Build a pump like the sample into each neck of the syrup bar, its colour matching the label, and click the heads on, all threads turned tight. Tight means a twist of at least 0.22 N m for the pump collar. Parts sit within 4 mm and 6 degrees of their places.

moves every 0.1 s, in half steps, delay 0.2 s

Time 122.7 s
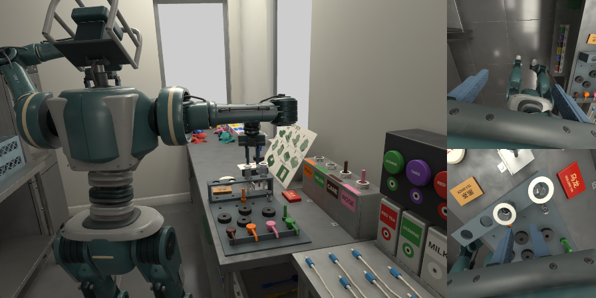C516 R527601543500600501599500483028e543534473 L378527547499600500600501491110e309485524

R551534402e482506404 Le500500500
R551534402498500501500e476506406
R551534402e471504415
R552536404
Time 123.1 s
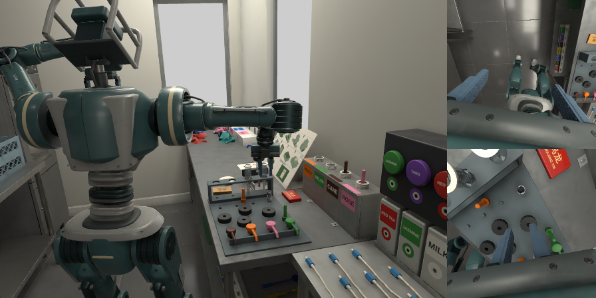C516 R538608522500600501599500483028e541534452 L378527547499600500600501491110e309485524

R545534413
R534530432
R525530457
R511534479
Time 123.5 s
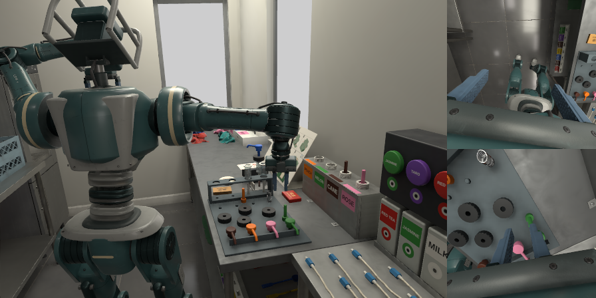C516 R548615502500600500599500483028e535534435 L378527547499600500600501491110e309485524

R505528492e501506502
hold
hold
hold
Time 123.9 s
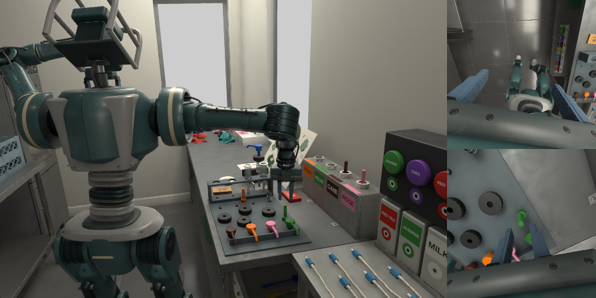C516 R551621498500600500599500483028e533534433 L378527547499600500600501491110e309485524

hold
R499514503
R499528503
R501534502
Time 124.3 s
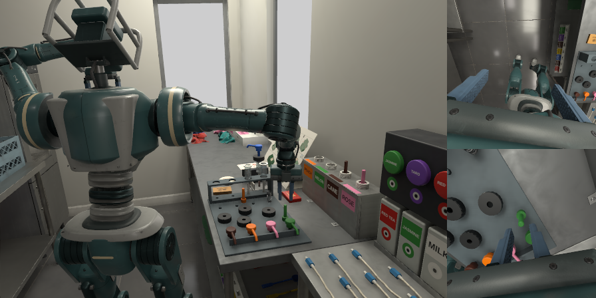C516 R551621498500600500599500483028e533534432 L378527547499600500600501491110e309485524

R501534502
R500530500
R500524500
R500514500
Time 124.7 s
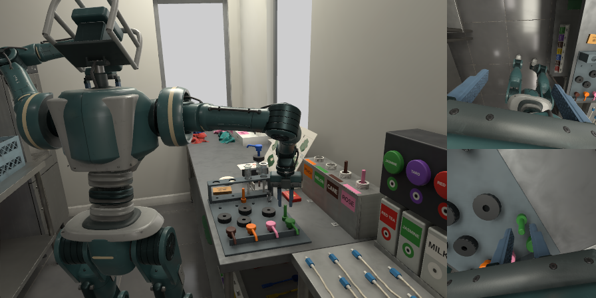C516 R551629498500600500599500483028e535535436 L378527547499600500600501491110e309485524

hold
hold
hold
R500500500500500500480
hold
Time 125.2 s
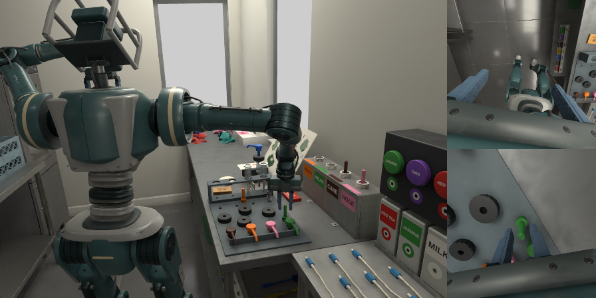C516 R551632498500600500599500483028e536535438 L378527547499600500600501491110e309485524

hold
hold
hold
hold
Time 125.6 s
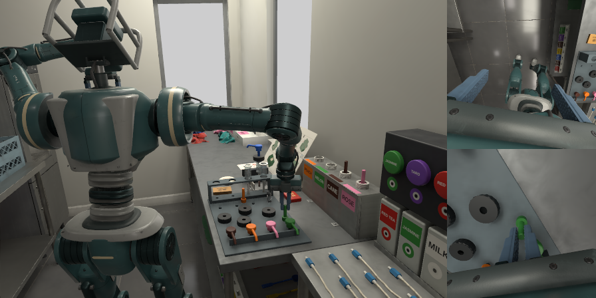C516 R551632498500600500599500483011e536535438 L378527547499600500600501491110e309485524

R499490503
R496472506e493504488
R489458521
R478452544
R466446564
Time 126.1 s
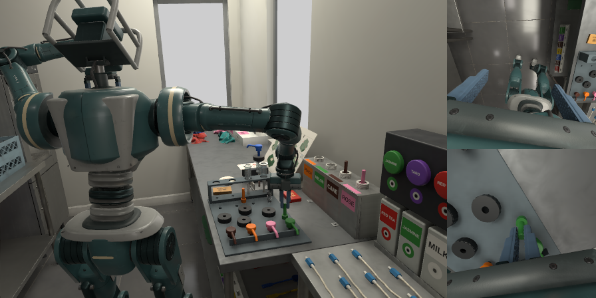C516 R550629499500600500599500483011e535535437 L378527547499600500600501491110e309485524

R458434582
R454428588
R452426588
R454426588
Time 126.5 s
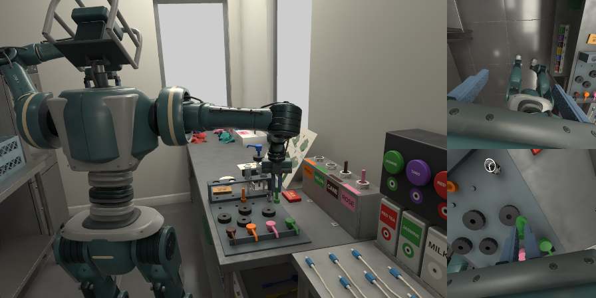C516 R544616512500600500599500483011e538535442 L378527547499600500600501491110e309485524

R452426588
R455430585
R458436577
R465452566
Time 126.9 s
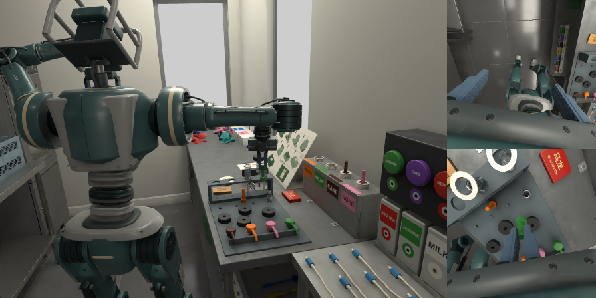C516 R533600531500600500599500483011e542534458 L378527547499600500600501491110e309485524

R470474556
R474494550
R477506547e495490551
R481508535
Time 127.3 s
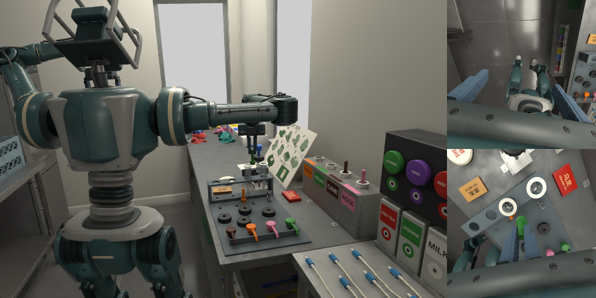C516 R525589546500600500599500483011e543533474 L378527547499600500600501491110e309485524

R491506516
hold
hold
hold
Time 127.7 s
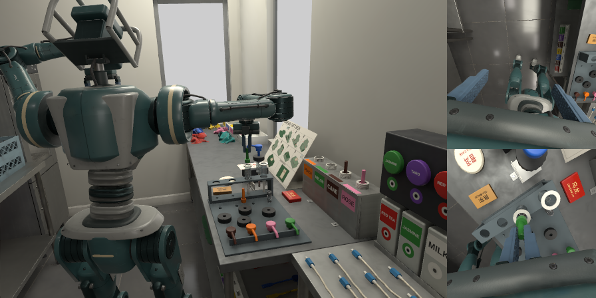C516 R521590554500600499599500483011e543531482 L378527547499600500600501491110e308484524

hold
hold
R500504500
R500508500
R500510500
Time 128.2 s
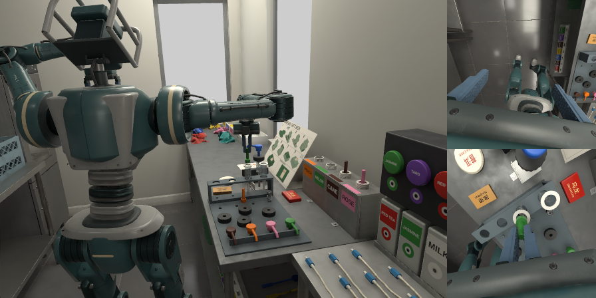C516 R521590554500600500599500483011e543532482 L378527547499600500600501491110e308484524

R500510500
R500512500
R500512500
R500510500
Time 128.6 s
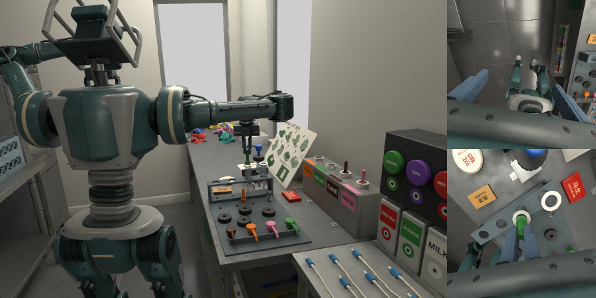C516 R521592554500600500599500483011e543532482 L378527547499600500600501491110e308484524

R500510500
R500510500
R500510500
R500510500
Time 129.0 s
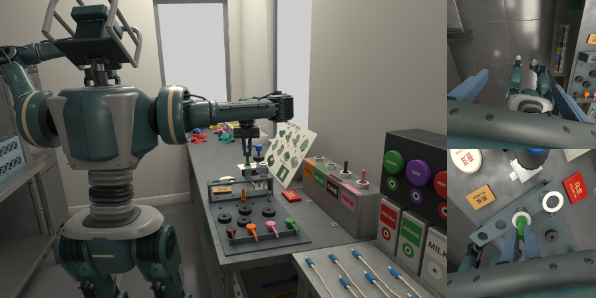C516 R521595554500600500599500483011e543532482 L378527547499600500600501491110e308484524

R500512500
R500512500
R500510500
hold
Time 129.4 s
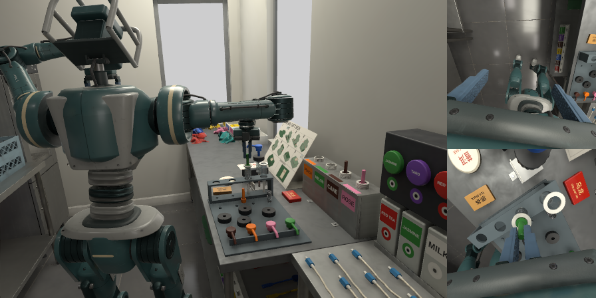C516 R521597554500600500599500483011e543533483 L378527547499600500600501491110e308484524

hold
R500500500
hold
R500500500500500500540
R500500500500500500540
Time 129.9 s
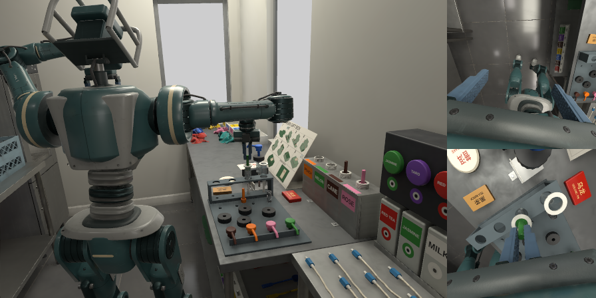C516 R521599554500600500599500483011e543533483 L378527547499600500600501491110e308484524

R500500500500500500540
R500500500500500500532
hold
hold
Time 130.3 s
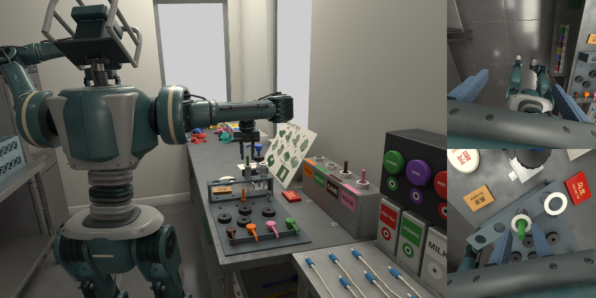C516 R521599554500600500599500483037e543533483 L378527547499600500600501491110e308484524

hold
hold
R500502500
R500516500
R500532500
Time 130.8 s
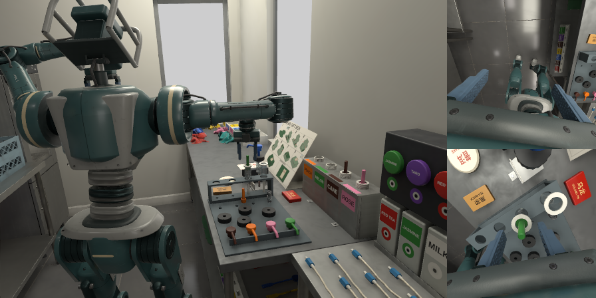C516 R521599554500600500599500483056e543533483 L378527547499600500600501491110e308484524

R500540500
R500536500
R500520500
hold
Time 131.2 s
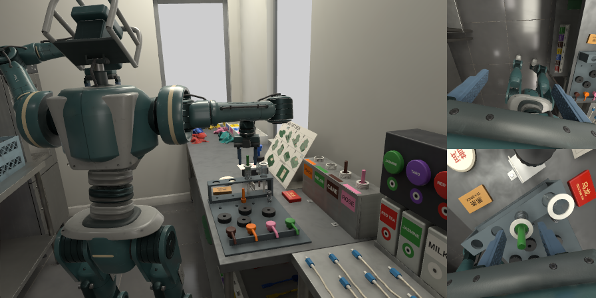C516 R521605554500600500599500483056e542534484 L378527547499600500600501491110e308484524

hold
R500500500
R500500500500500500481
hold
hold
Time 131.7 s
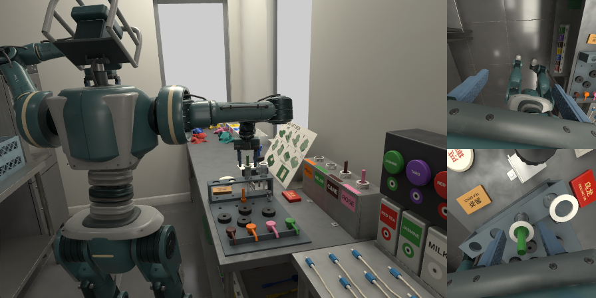C516 R521607554500600500599500483056e542534484 L378527547499600500600501491110e308484524

hold
R500496500
R500476500
R500450500
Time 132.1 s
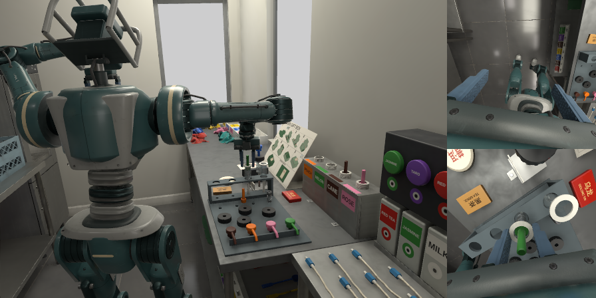C516 R521607553500600500599500483037e542534484 L378527547499600500600501491110e308484524

R500420500
R500402500
R505410496
R515430490
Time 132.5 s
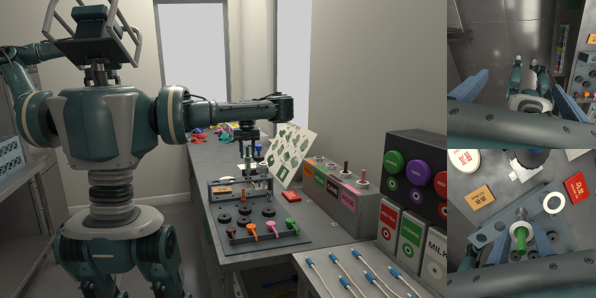C516 R521594554500600500599500483037e543533482 L378527547499600500600501491110e308484524

R538452477
R562466466
R583472452
R597470445
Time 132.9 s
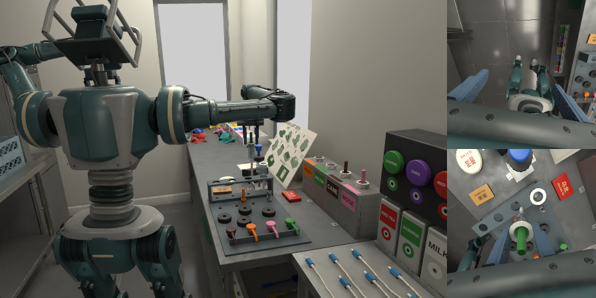C516 R527580550500600500599500483037e543531479 L378527547499600500600501491110e308484524

R602470441e499512445
R604472440e498516454
R603472443500500500500e498514465 Le502502499
R603470443e495506476
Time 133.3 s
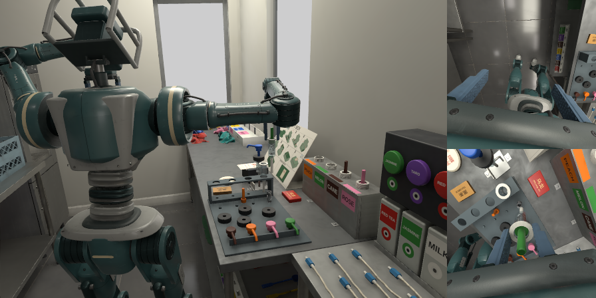C516 R549573538500600500599500483037e543532466 L378528547499600500600501491110e309485524

R600472442e498504484
R602474441
R603476443
R596480448
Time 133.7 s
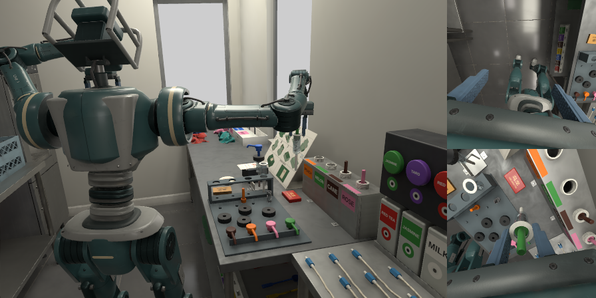C516 R571567525499600500599501483037e543534460 L378527547499600500600501491110e309485524

R574490458
R550498473
R526500488
hold
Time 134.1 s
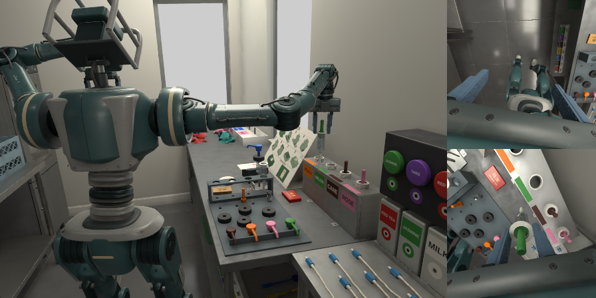C516 R590564514499600500599501483037e543533461 L378527547499600500600501491110e309485524

hold
hold
hold
B509502500
R502500499 B524507500
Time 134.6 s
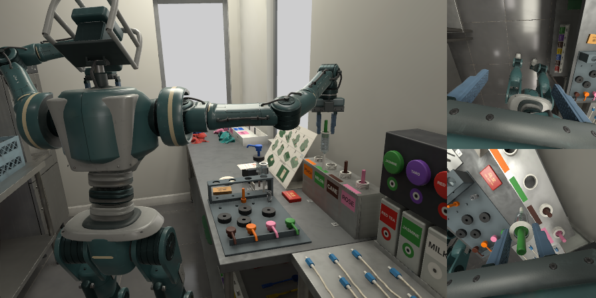C516 R592564514500600500599500483037e543533462 L378527547499600500600501491110e309485524

R500502506 B538511500
B545512501
B544512501
B535510500
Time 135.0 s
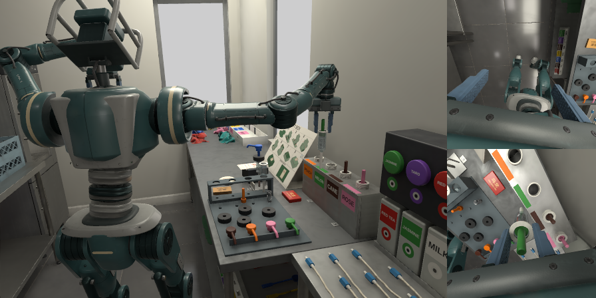C516 R590564522500600500599500483037e541533472 L377527556499600500600501491110e307485533

B520505500
hold
hold
hold
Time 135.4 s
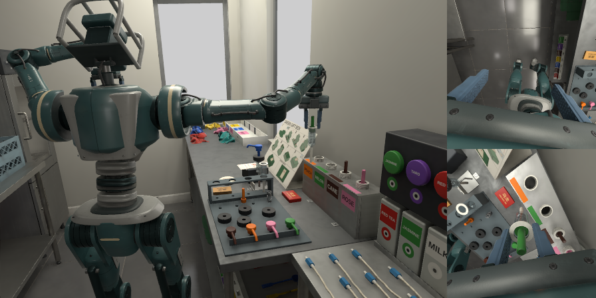C516 R587564540500600499599500483037e539533488 L373528573500600499600500491110e304485549

hold
hold
hold
hold
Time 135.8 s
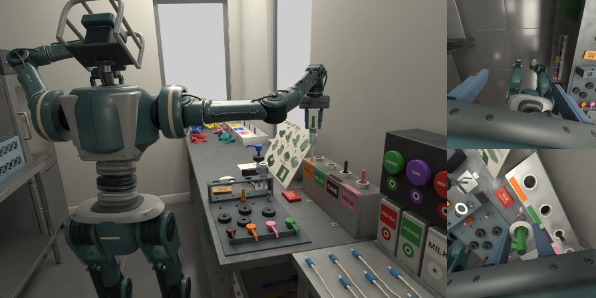C516 R588564538500600500599500483037e539533487 L374527572499600500600501491110e304485548

hold
hold
R512492493
R528484483
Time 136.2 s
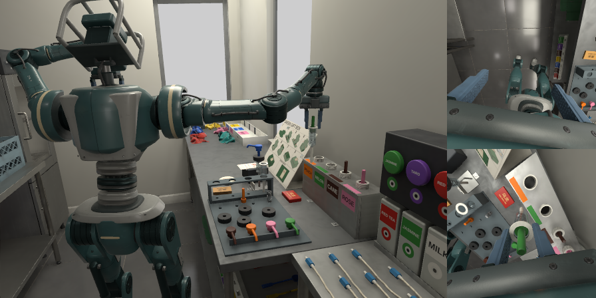C516 R588564539500600500599500483037e539533487 L374527572499600500600501491110e304485548

R538476477
R544474475
R548484474
R548494474500500500500
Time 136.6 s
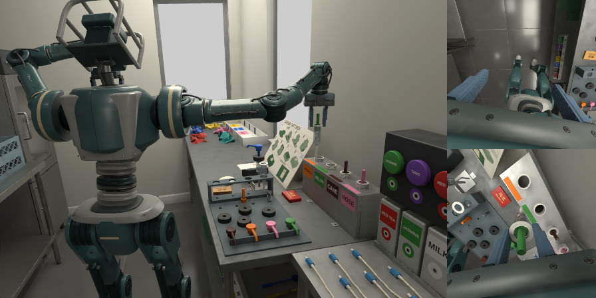C516 R593561535500600500599500483037e539532491 L374527572499600500600501491110e304485548

R542498476
R532500482
R518500491
hold
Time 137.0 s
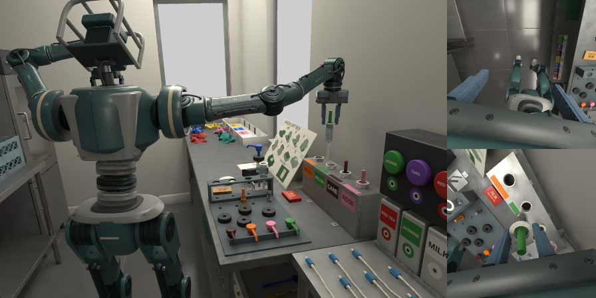C516 R603558530499600500599501483037e539528500 L374527572499600500600501491110e304485548

R502498499
hold
R500504500
R502520499
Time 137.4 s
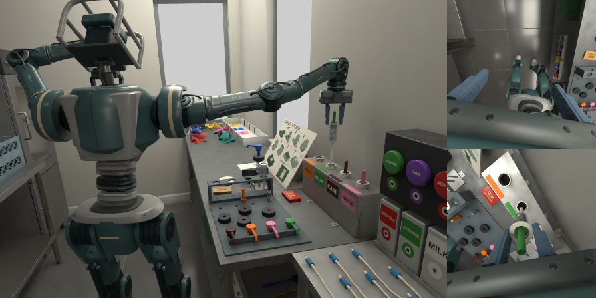C516 R605558529500600500599500483037e538526503 L374527572499600500600501491110e304485548

R504540499
R502562499
R500574500
R500566500
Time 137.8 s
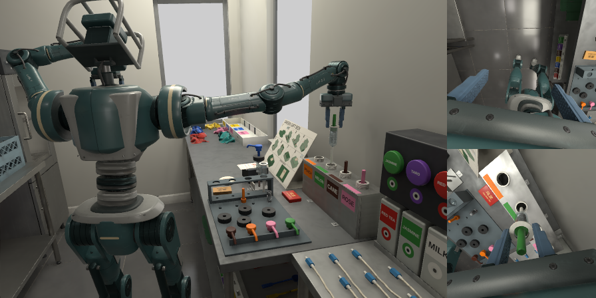C516 R606563529500600500599500483037e539528501 L374527572499600500600501491110e304485548

R500550500
R500526500
hold
R500500500
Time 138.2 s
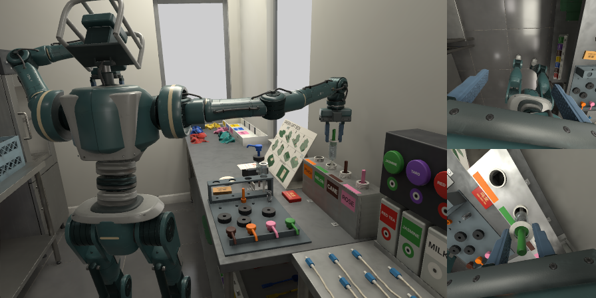C516 R606577528500600500599500483037e539532495 L374527572499600500600501491110e304485548

hold
R500502500
R498514501
R497528499
R497542499
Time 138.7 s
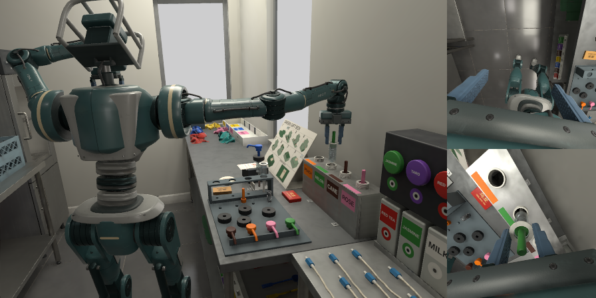C516 R606578529500600500599500483037e539532495 L374527572499600500600501491110e304485548

R500552500
R501556502
R501558502
R500552500
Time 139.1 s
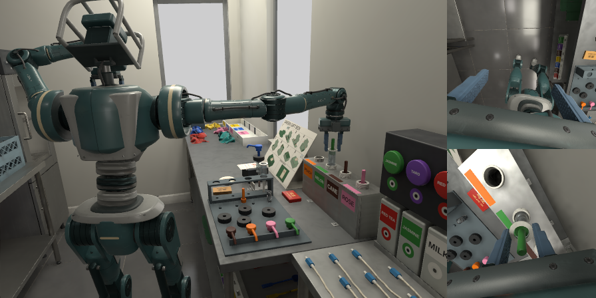C516 R605587528500600500599500483037e539533493 L374527572499600500600501491110e304485548

R500542500
R500524500
hold
hold
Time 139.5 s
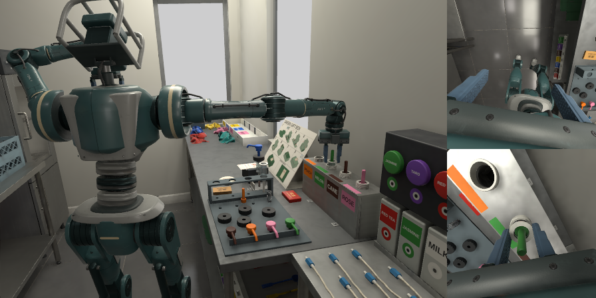C516 R605599529500600500599500483037e539535495 L374527572499600500600501491110e304485548

hold
R500500500500500500515
hold
hold
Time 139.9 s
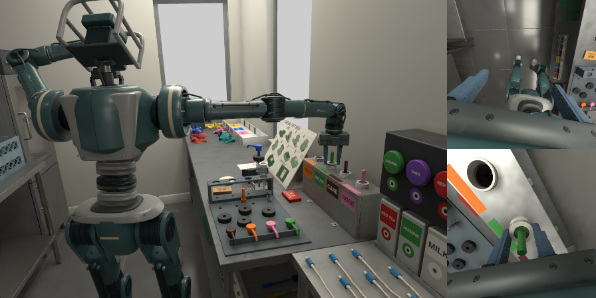C516 R605600529500600500599500483037e539535495 L374527572499600500600501491110e304485548

hold
hold
hold
R500478500
